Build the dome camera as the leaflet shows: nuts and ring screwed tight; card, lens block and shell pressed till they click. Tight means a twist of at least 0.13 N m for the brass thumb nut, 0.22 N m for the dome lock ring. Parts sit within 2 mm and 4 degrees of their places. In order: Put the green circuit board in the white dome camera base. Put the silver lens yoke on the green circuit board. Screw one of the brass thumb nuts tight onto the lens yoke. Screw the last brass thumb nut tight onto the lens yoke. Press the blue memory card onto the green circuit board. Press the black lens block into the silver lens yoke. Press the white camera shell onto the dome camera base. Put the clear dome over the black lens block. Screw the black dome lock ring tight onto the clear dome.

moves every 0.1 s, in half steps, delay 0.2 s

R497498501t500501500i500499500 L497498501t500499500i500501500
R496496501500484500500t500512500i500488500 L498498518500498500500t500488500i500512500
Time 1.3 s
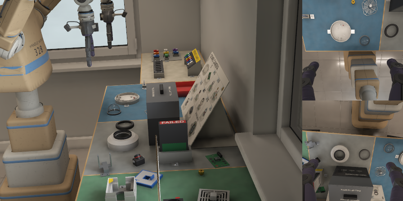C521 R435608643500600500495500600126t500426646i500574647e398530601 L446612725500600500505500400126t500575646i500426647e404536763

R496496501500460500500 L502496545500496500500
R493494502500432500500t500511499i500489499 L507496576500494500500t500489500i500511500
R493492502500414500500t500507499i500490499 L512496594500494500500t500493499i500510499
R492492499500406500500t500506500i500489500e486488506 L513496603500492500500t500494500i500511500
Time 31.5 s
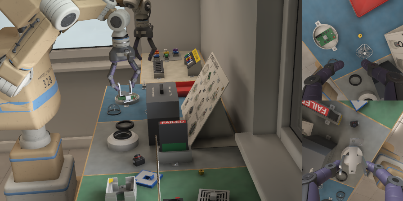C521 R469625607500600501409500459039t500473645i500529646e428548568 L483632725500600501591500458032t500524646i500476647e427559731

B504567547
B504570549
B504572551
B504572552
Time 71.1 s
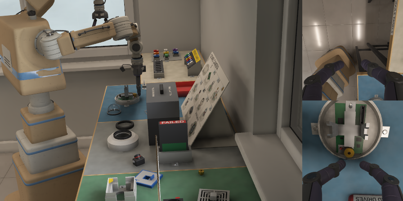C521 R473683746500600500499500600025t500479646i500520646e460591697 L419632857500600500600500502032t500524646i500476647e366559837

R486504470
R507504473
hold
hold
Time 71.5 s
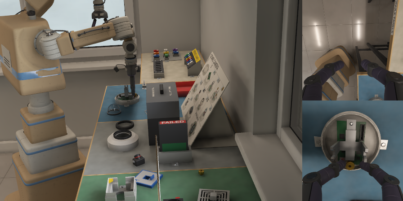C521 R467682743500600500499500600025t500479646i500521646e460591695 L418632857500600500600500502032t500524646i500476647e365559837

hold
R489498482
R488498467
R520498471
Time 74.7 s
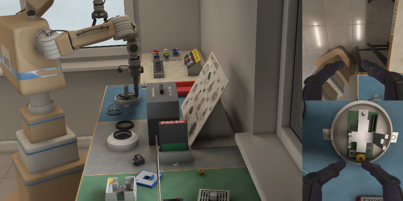C521 R472682739500600500499500600027t500479646i500523647e461590690 L418632857500600500600500502032t500524646i500476647e365559837

R436496515e497494510
R450496465
R476502438
R529502448
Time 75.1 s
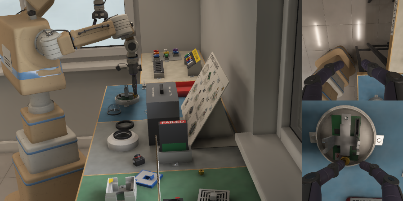C521 R467681746501600500498500600026t500478646i500521647e459590698 L419632857500600500600500502032t500524646i500476647e365559837

R560498483
R548500526
R515502559
R467496550i500499500
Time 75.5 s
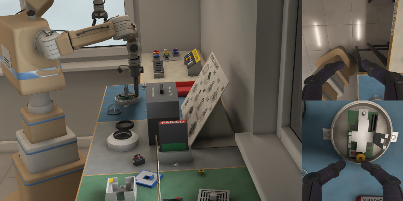C521 R473682739500600500499500600027t500479646i500522647e461590690 L418632857500600500600500502032t500524646i500476647e365559837

R437496513
R452496466
R477504440
R511502447e513500454
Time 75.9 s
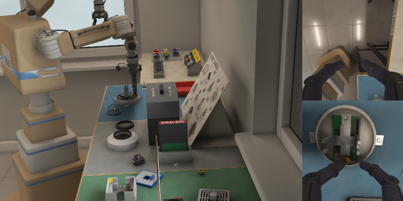C521 R467681746501600500498500600025t500478646i500521647e459590698 L419632857500600500600500502032t500524646i500476647e365559837

R523498474e504494482
R526498490
R525502495498496499500i500493499
R503504509498476499500i500492499
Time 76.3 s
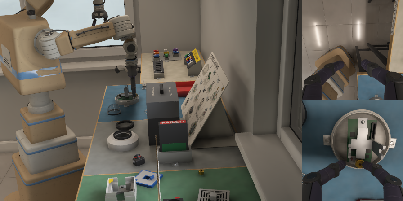C521 R468682739500600501498499600031t500479646i500526647e461590689 L418632857500600500600500502032t500524646i500476647e365559837

R481502527498454499500
R478502524498436499500i500495499
R491502510500432500500
R500498500500454500500i500501500
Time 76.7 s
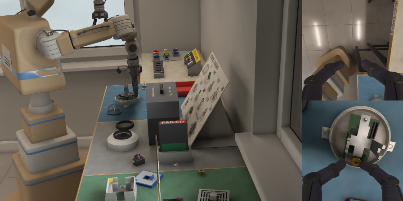C521 R468683742500600500477500597024t500479646i500520646e461589693 L419632857500600500600500502032t500524646i500476647e366559837

Ri500502501
R498498499500496500500i500503501
hold
hold
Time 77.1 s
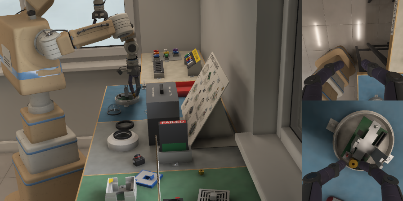C521 R468683743500600500452500588024t500479646i500519646e460588695 L419632857500600500600500502032t500524646i500476647e365559837

Rt500505500i500495500
hold
Rt500505500i500495500
Rt500505500i500495500
Rt500505500i500499500
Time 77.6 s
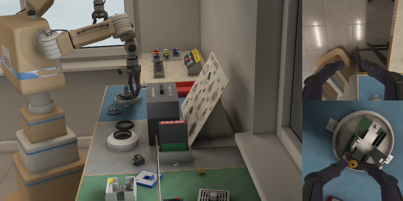C521 R468683743500600500451500587019t500482646i500518647e460589695 L419632857500600500600500502032t500524646i500476647e365559837

Rt500507498i500489496
Rt500520490i500469484
Rt500531480i500454467
R498498499500504500500t500533477i500452463
R499502496500520500500t500527482i500459468
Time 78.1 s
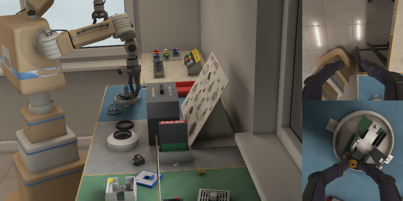C521 R468683743500600500451500587010t500487645i500514646e460589695 L419632857500600500600500502032t500524646i500476647e365559837

R499502496500538500500i500458467
R497502495500546500500t500528481
R497502495500550500500
R497502495500550500500
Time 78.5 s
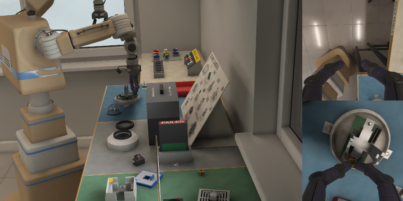C521 R468682743500600500467500594003t500491643i500510645e460589694 L419632857500600500600500502032t500524646i500476647e366559837

R497502495500548500500
R497502495500538500500
R497502495499524502500
R497502495499518502500
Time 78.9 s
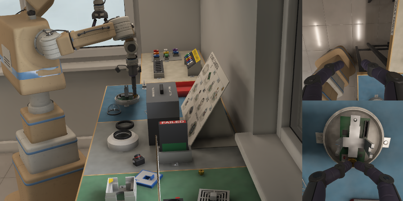C521 R468682743501600501499499600003t500491643i500510645e461591694 L419632857500600500600500502032t500524646i500476647e365559837

R497502495500518500500e496496507
R497502495498518499500
R497502495498516499500
R497502495499518502500
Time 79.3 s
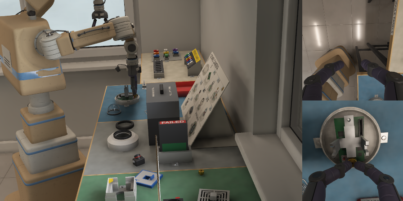C521 R468682743501600501512499599003t500491643i500511645e461591693 L419633857500600500600500502032t500524646i500476647e366559837

R497502495500518500500
R497502495500518500500
R496502494500518500500
R497502495499518502500
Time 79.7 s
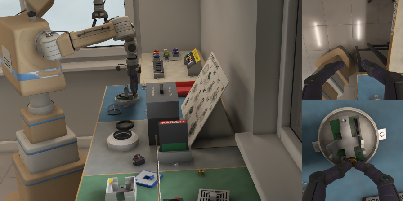C521 R468682743501600500523500597003t500491643i500510645e461591694 L419632857500600500600500502032t500524646i500476647e366560836

R497502497499518502500e497502510
R495502496498518499500
R495502496500518500500
R499498497500494500500
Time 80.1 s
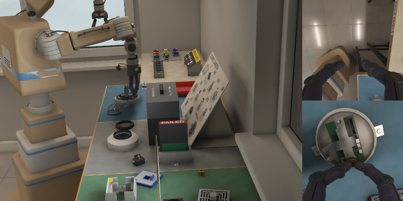C521 R468682743500600500534500594003t500491643i500510645e461591694 L419632857500600500600500502032t500524646i500476647e366560837

hold
hold
hold
hold
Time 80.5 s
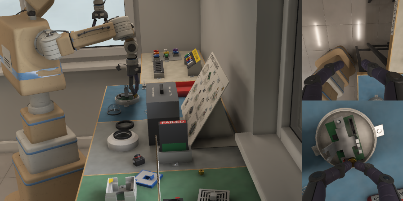C521 R468682743501600500533500594003t500491643i500510645e461591694 L419632857500600500600500502032t500524646i500476647e366559837

R499496497t500524484i500462471 L497496497
R499494497t500507495i500482489 L495494496
R499482497t500486501i500510500 L496492494
R499464497t500478503i500521502e496476499 L496490494
R497434497t500476503i500524503e490452497 L494490494
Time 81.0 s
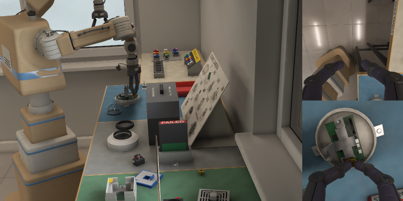C521 R468682743501600500533500594003t500490643i500510644e461591694 L418632857500600500600500502032t500524646i500476647e365559837

R499414496500494500500t500487502i500517503e482430496 L493490496
R512402483499470502500e477418486 L493490496
R526402466499442502500e477424474 L496492494
R536398453499420502500e475432467 L496492494
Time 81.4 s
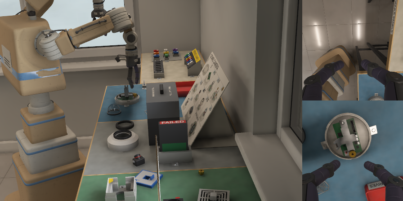C521 R468668742501600500529499596046t500468646i500530647e459582692 L418630856500600500600500502032t500524646i500476647e365558836

R540396446500410500500e470432469 L496490494
R543394444500404500500 L494490494
R544392443498402499500 L493490496
R543396444498402499500 L495492496
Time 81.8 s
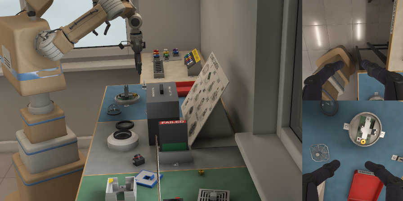C521 R476647733500600501473499596047t500468646i500531647e453566685 L418629856500600500600500502032t500524646i500476647e365558835

R540398446498404499500 L495492496e501494490
R533416456498422499500 L495492496
R523438467498442499500
R512468483498468499500 L496496499
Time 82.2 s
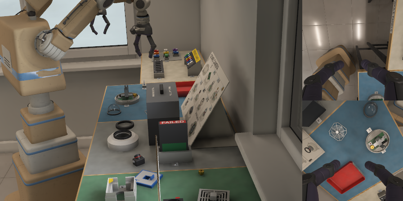C521 R486627721499600501419499559047t500468646i500531647e445554682 L417627855500600500600500502032t500524646i500476647e364556835

R502488492
R499498497498498499500
hold
R496500499
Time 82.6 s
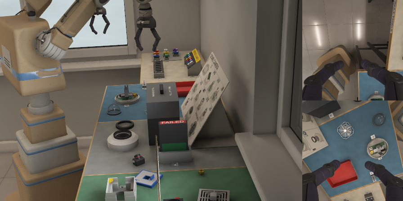C521 R488621718499600500409499542047t500468646i500531647e441551685 L417627855500600500600500502032t500524646i500476647e364555834

hold
B501497496
B503491490
B506484482
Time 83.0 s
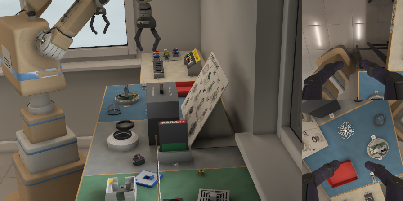C521 R488621718499600500409500541047t500468646i500531647e441551685 L417627855500600500600500502032t500524646i500476647e363555834

B508477476
B510471468
B512464461
B513458454
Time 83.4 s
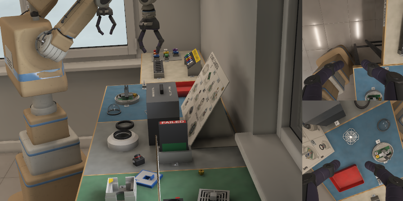C521 R493621706499600499411500546047t500468646i500531647e444551677 L430627846500600500600500496032t500524646i500476647e373556829

B515452447
B516449443
B518442437
B518439434
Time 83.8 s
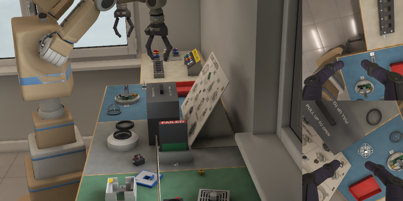C521 R501621673499600500419500558047t500468646i500531647e449551653 L458627821500600500598500482032t500524646i500476647e398555813

B519435429
B520431424
B521428422
B521429422
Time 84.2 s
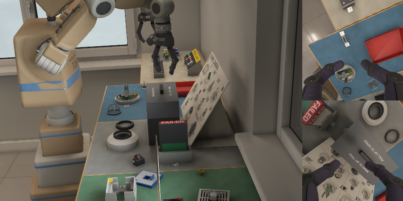C521 R505620625499600499432500573047t500468646i500531647e450551618 L492627779500600500593500463032t500524646i500476647e430555784

B521426419
B521425418
B521426420
B521428421
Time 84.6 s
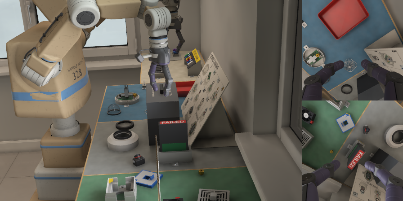C521 R499621570499600500450500587047t500468646i500531647e443551575 L520627722500600500582500443032t500524646i500476647e461555742

B521429422
B520433426
B520434428
B518439434
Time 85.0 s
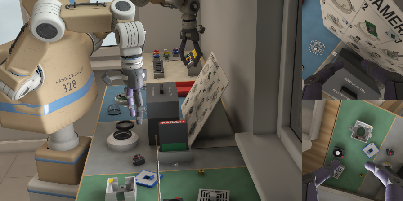C521 R479620518500600500471500596047t500468646i500531647e426551536 L534626662500600500567500426032t500524646i500476647e482555694

B517443439
B516447442
B514454449
B513458454
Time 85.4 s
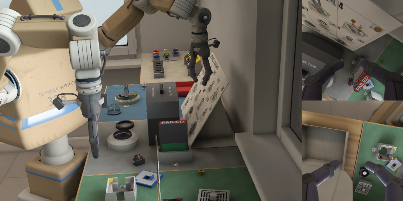C521 R455621478499600501489499599047t500468646i500531647e405551505 L536627609500600501552501415032t500524646i500476647e491556649

B511465462
B510471468
B508477475
B505485483
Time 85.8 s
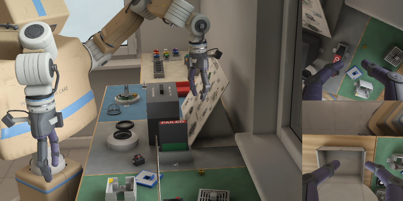C521 R434621455499600500502500600047t500468646i500531647e387551487 L531627574500600500541500409032t500524646i500476647e491555618

B503491490
hold
hold
hold
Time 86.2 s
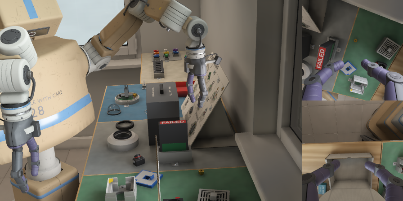C521 R426621447500600500506500600047t500468646i500531647e379551480 L529627562500600500537500407032t500524646i500476647e490555606

hold
L496498501
hold
hold
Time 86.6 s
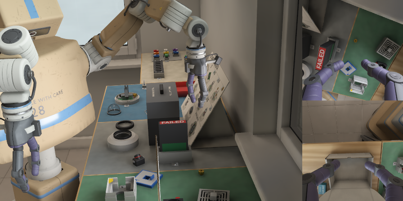C521 R427621448499600500506500600047t500468646i500531647e379551480 L529627563500600500537500407032t500524646i500476647e490555605

hold
L503528499500502500500
L506560494500506500500
L510592488500508500500
L511602487498508499500
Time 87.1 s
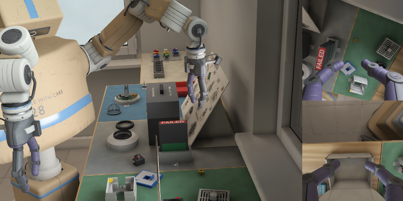C521 R427621448499600500506500600047t500468646i500531647e379551480 L529628562501600500537500407032t500524646i500476647e491556605

L507610492498506499500e545572496
L503610497498504499500e545580498
L499616502e539582496
L499610504e530576497
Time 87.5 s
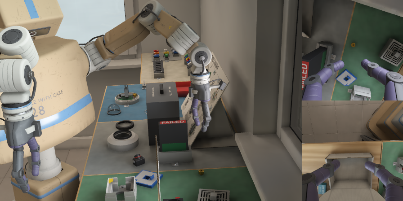C521 R427621448499600500506500600047t500468646i500531647e379551480 L532649560500600500532500405032t500524646i500476647e499567605

L497588501e521566494
L497562501e513554492
L497532501e506532494
Le501510496
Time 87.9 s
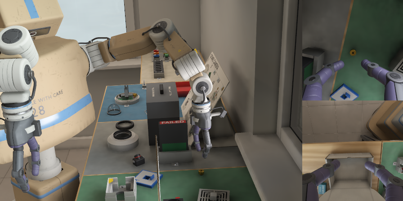C521 R427621448499600500506500600047t500468646i500531647e379551480 L532672560500600500531500405032t500524646i500476647e506583605

hold
hold
hold
hold
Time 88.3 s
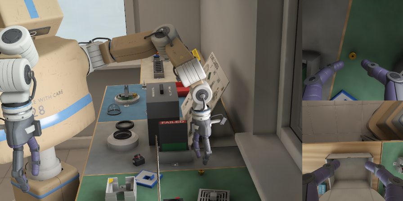C521 R427621448499600500506500600047t500468646i500531647e379551480 L532677560500600500531500405032t500524646i500476647e507586605

hold
L498496499
hold
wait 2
L497516501
